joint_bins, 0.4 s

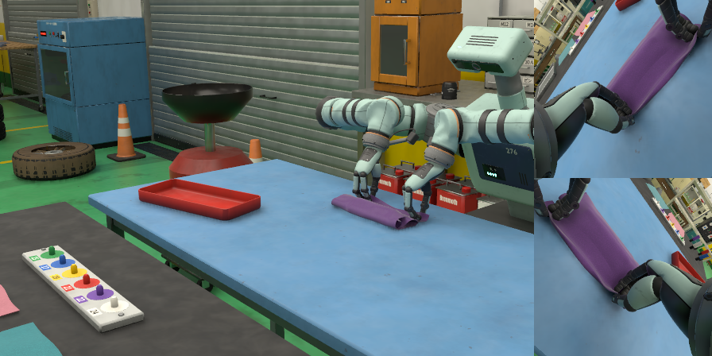R joints 108 61 -63 120 108 -107 110, 534 -88 14, -14 0 -99, 98 12 -14, 4, tips 12 31 104, 18 48 105, 3 48 105. L joints 124 63 -84 118 106 -89 105, 536 75 13, -14 0 -99, -98 15 14, 4, tips 13 -31 104, 18 -47 105, 4 -48 105. Torso joints 79. Base. Camera 1624 1143 495, -53 -81 -25, -83 55 -3

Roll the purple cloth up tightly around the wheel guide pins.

134 134 124 149 134 126 147 62 128 126 128 128 129 128 128 129 128 134 133 126 149 130 124 146 67 128 129 128 128 123 127 128 127 128 128 128 128 128
